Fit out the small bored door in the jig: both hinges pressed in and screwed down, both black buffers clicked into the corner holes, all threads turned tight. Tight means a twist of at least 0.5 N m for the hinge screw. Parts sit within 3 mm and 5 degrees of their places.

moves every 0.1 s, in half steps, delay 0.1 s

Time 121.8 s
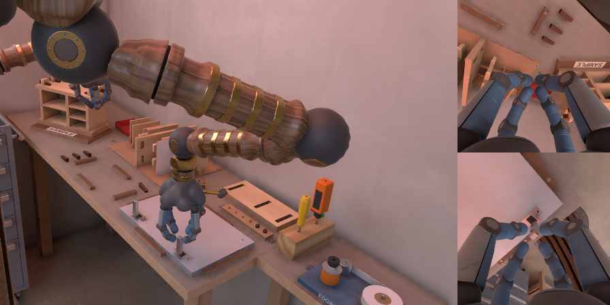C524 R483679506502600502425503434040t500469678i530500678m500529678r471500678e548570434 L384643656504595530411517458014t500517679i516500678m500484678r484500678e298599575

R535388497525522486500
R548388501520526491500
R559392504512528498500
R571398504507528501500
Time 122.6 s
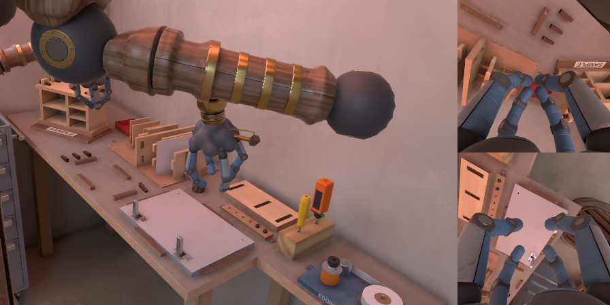C524 R507633509514597518408520467060t500460679i540500679m500540679r461500679e554546411 L384643656504595530411517458014t500517679i516500678m500484678r484500678e298599575

R564468504511514494500
R547488502507508496500
R531504499505504497500
R515506498
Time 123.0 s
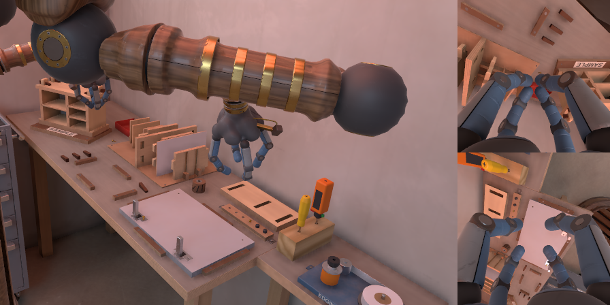C524 R522626510519596522405524479060t500460679i540500679m500540679r461500679e554542402 L384643655504595530411518458014t500517679i516500678m500484678r484500678e298599575

hold
hold
hold
Rt500496501i505500502m500504501r494500502
Rt500480505i532500506m500520505r478500505
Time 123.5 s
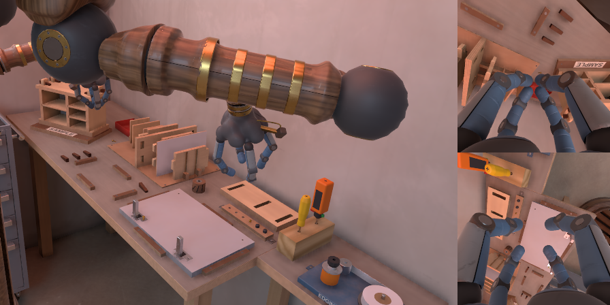C524 R523626511520595523405525480060t500460679i540500679m500540679r461500679e553543401 L384643655504595530411517458014t500517679i516500678m500484678r484500678e298599575

Rt500459506i568500500m500545506r429500499
Rt500446501i590500481m500559500r417500488
Rt500454495i573500472m500549494r432500480
Rt500470493
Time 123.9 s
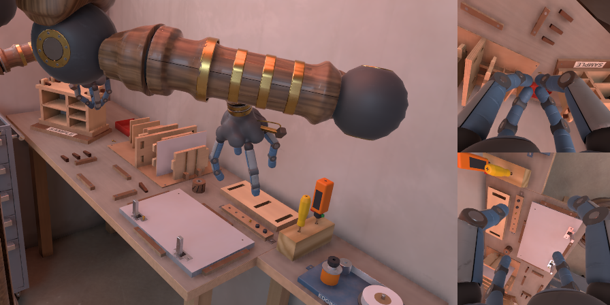C524 R524626511520595523405525480144t500419685i606500681m500582686r398500682e553543401 L384643655504595530411517458014t500517679i516500678m500484678r484500678e298599575

Rr484500489
Rr487500491
Rt500501500i504500496
Rt500501500r493500495
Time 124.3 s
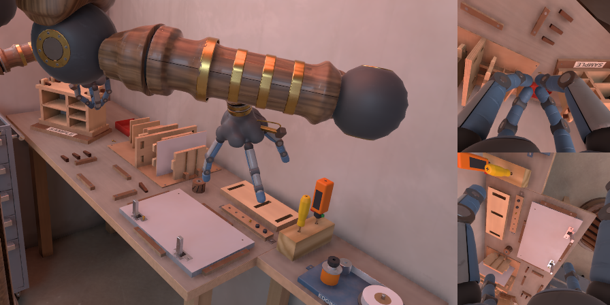C524 R523626511520595523405525480195t500389678i643500660m500609679r361500663e553543401 L384643655504595530411517458014t500517679i516500678m500484678r484500678e298599575

R500504496 L499502498
R500514496i504500496e500514504 L499512498e501510506
R499528498i503500497e500530504 L500528496e501526506
R499542498e500542504 L500542496e504540503
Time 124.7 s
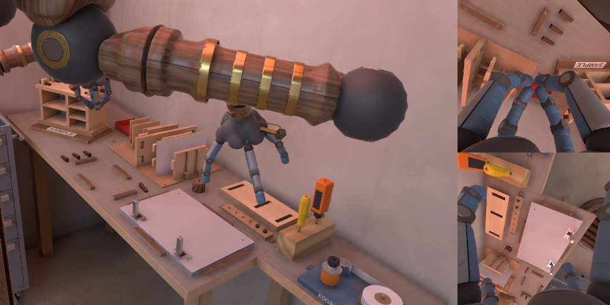C524 R524628510520595523405525480195t500390678i643500660m500609679r355500659e553544401 L384644656504595530411517458014t500517679i516500678m500484678r484500678e298600575

R501548497r498500498e500546504 L501546497e504544500
R501546497i503500497e499546503 L501544497e505542502
R500540496e499542503 L499538498e504540503
R500536496e501538502 L499532498e503538505
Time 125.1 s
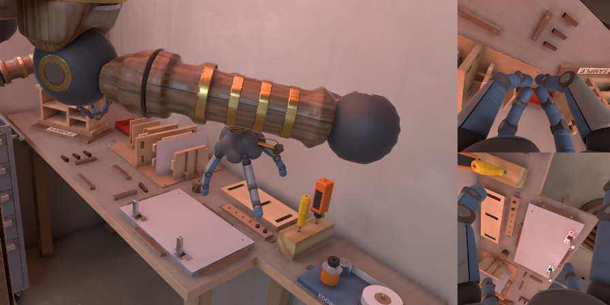C524 R524637511520595523405525480195t500390678i642500661m500609679r356500659e553554401 L384654655504595530411517458014t500517679i516500678m500484678r484500678e298609574

R500538496i503500497e501540502 L500536496e503540505
R498540496e500544504 L500540496e502542504
R499538498i503500497e500542504 L499538498e503542505
R501530497i506500495e502536504 L499526498e502536508
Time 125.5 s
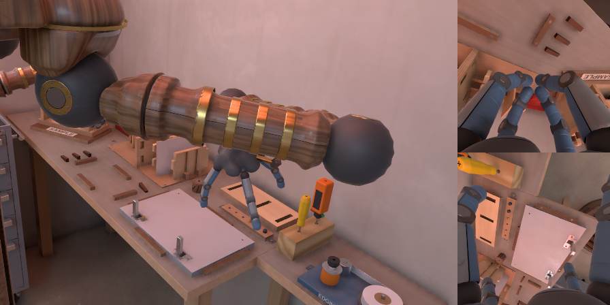C524 R523647510520595523405525480195t500390678i640500663m500609679r356500659e553563401 L384664655504595530411517458014t500517679i516500678m500484678r484500678e298618574

R501514497 L501512497e502520508
Ri505500496
Ri503500497
hold
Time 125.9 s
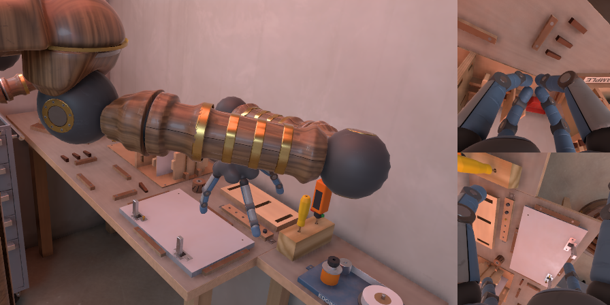C524 R524651511520595524405525480195t500390678i645500659m500609679r356500659e553568401 L384668656504595531411518458014t500517679i516500678m500484678r484500678e297623575

hold
Rt500502500m500499500r498500498 L500486509498500501500t500501500i502500500m500498500r498500500
Rt500508500m500493500 L502472524t500504500i505500500m500495500r495500500
Rt500513500m500488500 L503458546496500500500
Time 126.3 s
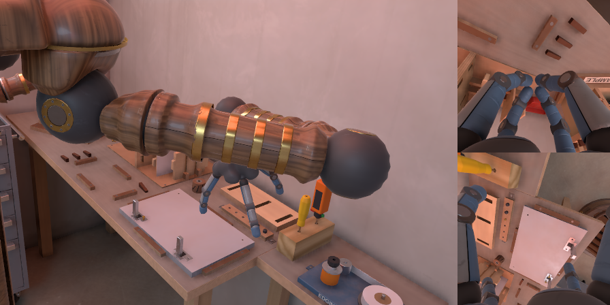C524 R523651510520595523405525480195t500391678i646500657m500609679r356500660e553568401 L384667656504595530411517457014t500517679i517500678m500484678r483500678e298622576

Rt500511500m500488500 L504452566491500500500t500502500
Rt500508500m500489500 L508456589488500502500
Rt500505500m500489500 L508466605488500502500
Rt500505500m500488500 L508490605488500502500e564442574
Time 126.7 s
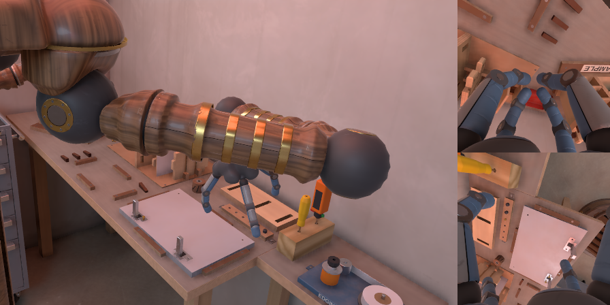C524 R523651510520595523405525480172t500404679i646500657m500596679r357500660e553568401 L385659668503597525411514457022t500521679i521500678m500479678r479500678e305613590

Rt500506500m500488500 L507516599488500502500
Rt500507500m500488500 L504544587488500502500
Rt500508500m500488500 L503572571488500502500
Rt500508500m500488500 L502590554489500501500
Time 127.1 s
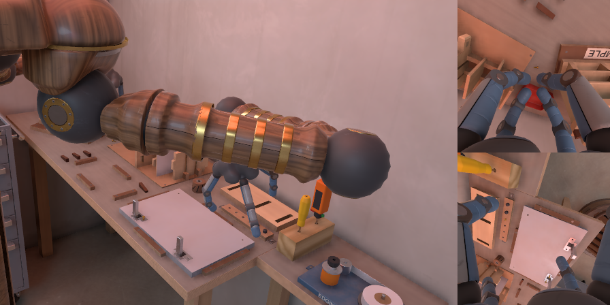C524 R524651511520595523405525480148t500413679i646500657m500580679r357500660e553568401 L387661693501599511411506455022t500521679i521500678m500479678r479500678e320603604

Rt500508500m500488500 L501596536492500502500
Rt500508500m500488500 L500588521495500503500e563508515
Rt500509500m500488500 L499574510496500502500
Rt500508500m500488500 L496552505498498501500
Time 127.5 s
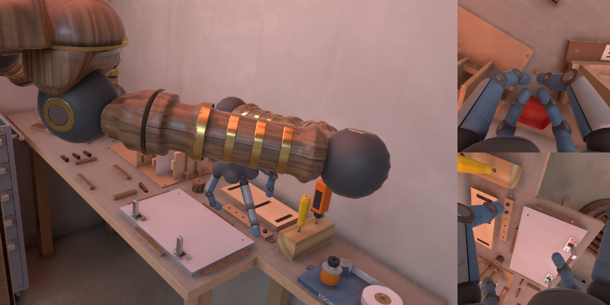C524 R524651511520595523405525480122t500423679i646500657m500565679r357500660e553568401 L388682703501600501411501455022t500521679i521500678m500479678r479500678e337603610

Rt500510500m500488500 L497536499
Rt500512500m500488499 L499518498501500502500
Rt500512500m500488494
Rt500512500m500488490
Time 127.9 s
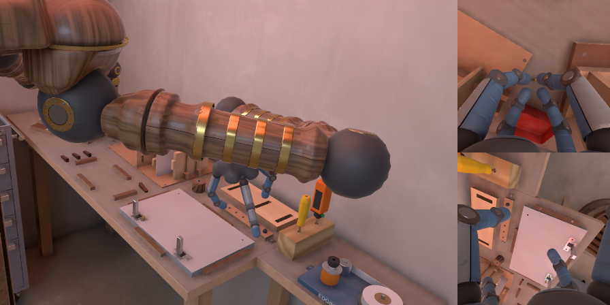C524 R523651511520595523405525480095t500436679i646500657m500551679r357500660e553568401 L387691704500600499411500454022t500521679i521500678m500479678r479500678e342605610

Rt500512500m500489488 L498498496
Rt500512498m500488490
Rt500512493m500488494
Rt500511489m500489497
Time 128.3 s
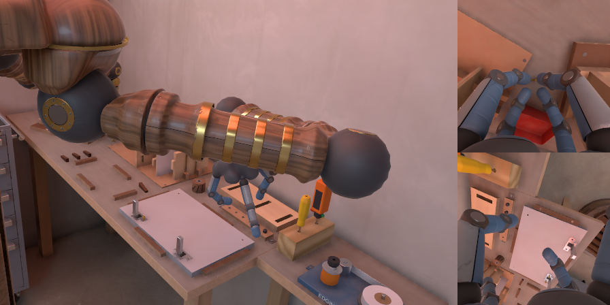C524 R523651511520595523405525480063t500452678i646500657m500535666r357500660e553568401 L387691704500600500411500455022t500521679i521500678m500479678r479500678e342605610

Rt500510488
Rt500512491m500494499
Rt500510495m500495500
Rt500507498m500495500
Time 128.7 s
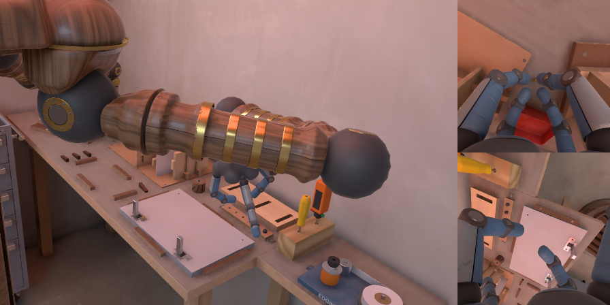C524 R524651511520595523405525480037t500467665i646500657m500524663r357500660e553568401 L387691704500600500411500454022t500521679i521500678m500479678r479500678e342605610

Rt500504500m500497500
Rt500504500
Rt500505500
Rt500505500
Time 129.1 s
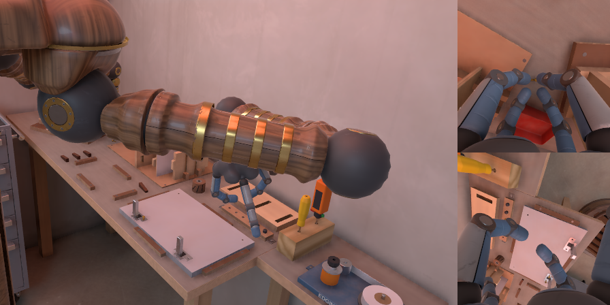C524 R524651511520595523405525480025t500475663i646500657m500520663r357500660e553568401 L387691704500600500411500455022t500521679i521500678m500479678r479500678e342605610

Rt500503498i499500501m500495497r498500498 L499498498
Rt500501500i500500501m500499500r497500497 L500502500
Rt500501501m500501501r496500496 L502508504500498500500
Rt500501501 L502512508502494499500
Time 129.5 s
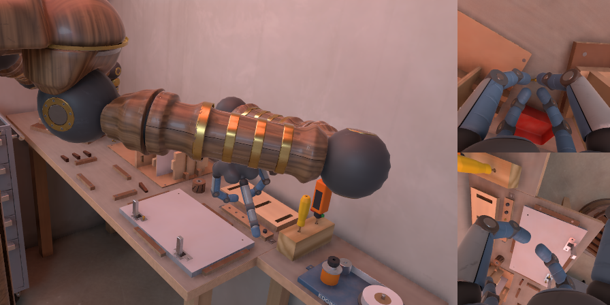C524 R523651511520595523405525480018t500480662i646500658m500517661r357500661e553568401 L387691704500600500411500455022t500521679i521500678m500479678r479500678e343605610

L501516511502494499500
Ri501500499 L500518512500496500500
Ri501500499 L500518509500496500500
L501518502
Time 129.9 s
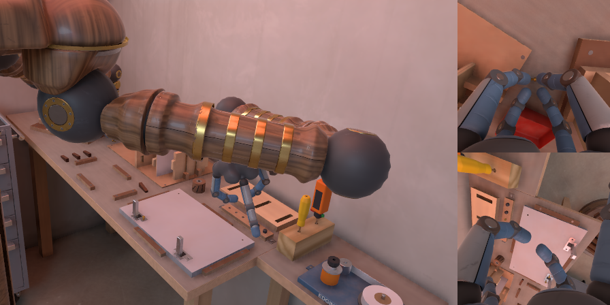C524 R523651511520595523405525480019t500480663i645500659m500519663r357500660e553568401 L387696707500600500413500451022t500521679i521500678m500479678r479500678e349605612

L501518497
Ri502500498 L498516496
L498512496
L500506496
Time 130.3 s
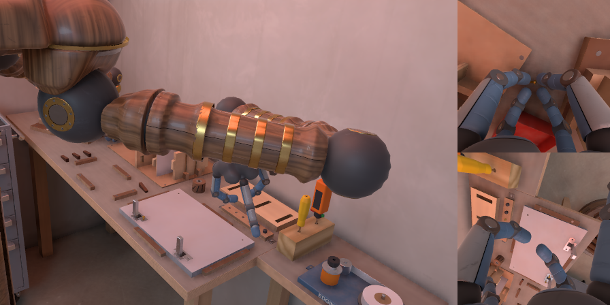C524 R524651511520595523405525480019t500480663i644500659m500519663r357500660e553568401 L387700708500600499413500450022t500521679i521500678m500479678r479500678e353605612

L502502495
hold
hold
Ri503500497 L500498496t500496500i496500500m500504500r504500500
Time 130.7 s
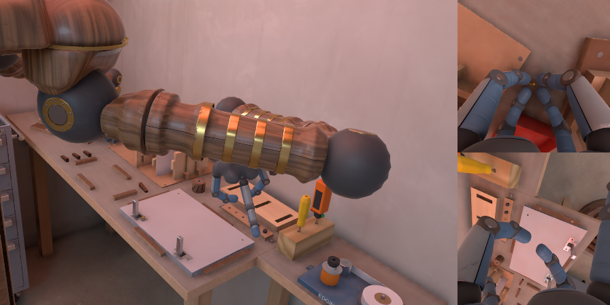C524 R523651510520595523405525480019t500480663i644500660m500519663r357500660e553568401 L387701708500600500413500450022t500520678i521500678m500479678r479500678e354606612

hold
Li496500500m500504500r504500500
Lt500498499i497500498m500503498r503500498
L498496492t500498499i497500498m500503498r503500498
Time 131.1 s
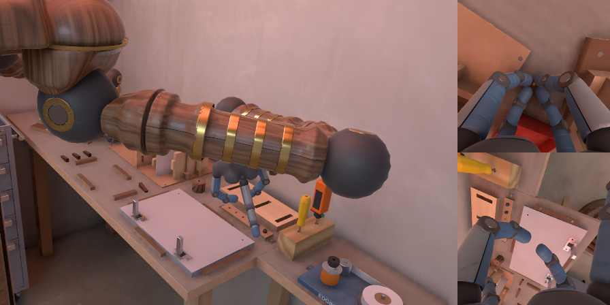C524 R524651511520595523405525480019t500480663i644500660m500519663r357500660e553568401 L387701708500600500413500450014t500516678i517500679m500483679r483500678e354606612

L496496489501502502500
L492496486
L489496483503502501500t500502501i503500502m500497502r497500502
Lt500501501i502500501m500498501r498500501
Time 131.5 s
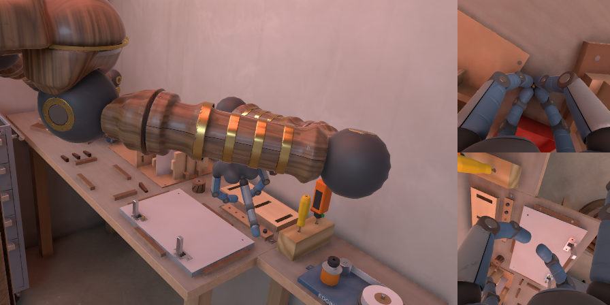C524 R524651511520595523405525480019t500480663i644500660m500519663r357500660e553568401 L386701706499600500413499451010t500515678i515500677m500485677r485500677e351607611

Lt500499500i499500500m500501500r501500500
hold
Lt500500501i499500501m500501501r501500501
Lt500499499i499500499m500501499r501500499
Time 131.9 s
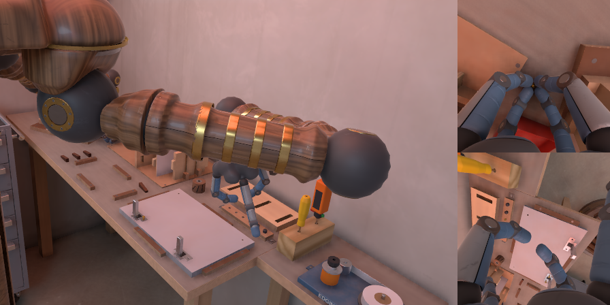C524 R524651511520595523405525480019t500480663i644500660m500519663r357500660e553568401 L386701706499600501413500452010t500515678i515500677m500485677r485500677e348608610

Lt500501501i501500501m500499501r499500501
hold
hold
L498496492
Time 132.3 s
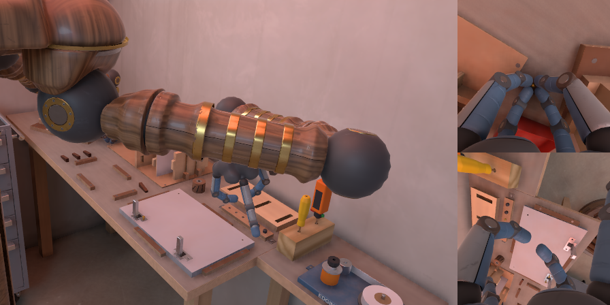C524 R523651511520595523405525480019t500480663i644500660m500519663r357500660e553568401 L386701706499600501413500452011t500515679i516500678m500484679r484500679e348608610

L495496487501502502500t500501500
L491496484501504502500
L488496482501502502500
L487496480502502504500
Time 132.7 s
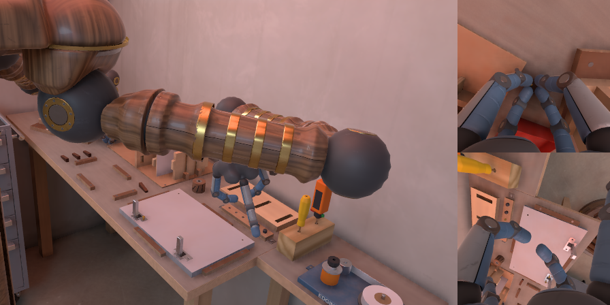C524 R524651511520595523405525480019t500480663i644500660m500519663r357500660e553568401 L384701703498600501412499453012t500516679i516500679m500484679r484500679e344610609

L483496477502502504500
L483496477502502504500
L483496477
L485496476
